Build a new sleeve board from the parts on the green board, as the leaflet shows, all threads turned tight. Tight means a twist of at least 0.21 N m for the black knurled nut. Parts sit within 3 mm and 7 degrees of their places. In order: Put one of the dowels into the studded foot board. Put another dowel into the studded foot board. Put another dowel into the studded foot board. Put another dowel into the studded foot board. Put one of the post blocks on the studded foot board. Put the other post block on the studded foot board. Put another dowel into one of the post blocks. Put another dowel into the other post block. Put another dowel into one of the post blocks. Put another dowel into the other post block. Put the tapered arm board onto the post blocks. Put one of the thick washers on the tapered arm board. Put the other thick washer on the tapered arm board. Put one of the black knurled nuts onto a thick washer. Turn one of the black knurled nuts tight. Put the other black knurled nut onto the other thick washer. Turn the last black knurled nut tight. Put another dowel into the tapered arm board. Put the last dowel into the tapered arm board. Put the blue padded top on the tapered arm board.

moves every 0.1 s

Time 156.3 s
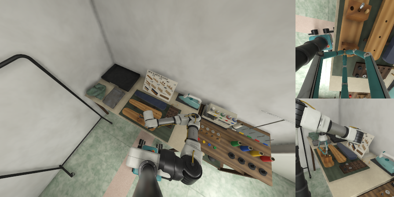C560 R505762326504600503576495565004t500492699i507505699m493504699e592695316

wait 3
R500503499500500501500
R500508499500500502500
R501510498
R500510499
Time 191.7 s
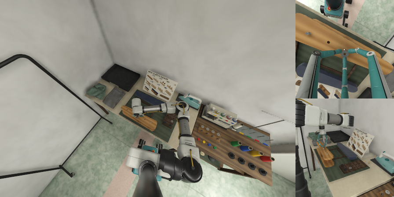C560 R477759349500600500415500553022t500483699i515509699m484509700e566675331

hold
hold
hold
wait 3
R499502498
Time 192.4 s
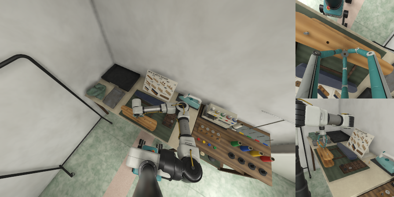C560 R476760349499600500415499553022t500483699i515509699m485509700e566676331

R499505497e500500500
R499507497
R499507498
R499507499
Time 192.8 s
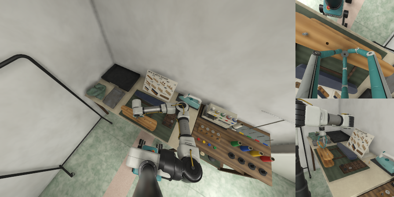C560 R476762348499600500415499553022t500483699i515509699m485509700e566676331

R499507499
R499506499
R499504499
hold
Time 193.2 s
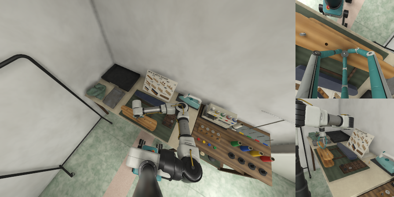C560 R476764348499600500415499553022t500483699i515509699m485509700e566677331

hold
Rt500504499i492496497m509495497
Rt500501500i497499499m503498499
Rt500499500i501500500m499500500
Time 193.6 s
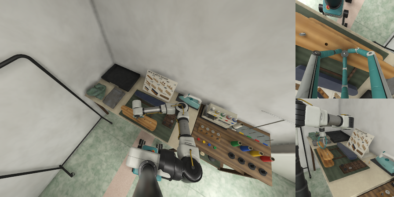C560 R476764348499600500415499553023t500482699i515509699m485509699e566677331

Rt500499500i501501500m499501500
Rt500499500i502501500m498501500
R499497500t500498500i502502500m498502500
R499487499t500494500i506504500m494503500
